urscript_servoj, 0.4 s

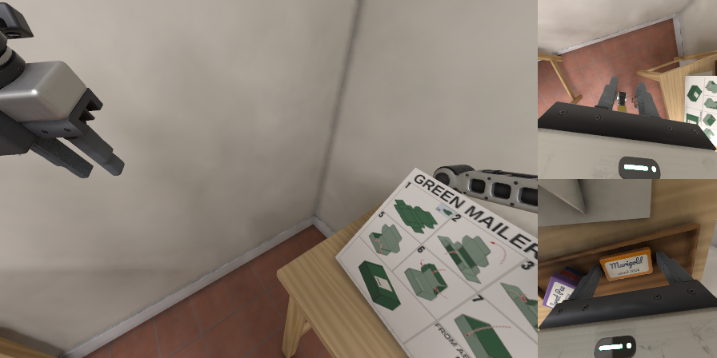R joints 81 57 -110 65 97 -63 -113, 482 -451 19, 0 0 -100, 87 50 0, 96. L joints 128 63 -91 128 107 -93 67, 356 213 369, 33 -7 -94, 0 -100 7, 34. Torso joints 418. Base. Camera 126 -4 523, 78 -3 -62, -4 -100 0
servoj([1.4069, 0.9993, -1.9141, 1.1335, 1.7010, -1.0948, -1.9730]) # right
rq_move(32) # right
servoj([2.2262, 1.1011, -1.5957, 2.2298, 1.8708, -1.6248, 1.1640]) # left
rq_move(177) # left
set_torso([0.418])
set_base([0.000, 0.000, 0.0000])

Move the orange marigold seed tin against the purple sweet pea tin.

servoj([1.4059, 0.9989, -1.9135, 1.1321, 1.7012, -1.0941, -1.9741]) # right
rq_move(90) # right
set_base([0.000, 0.000, 0.0001])
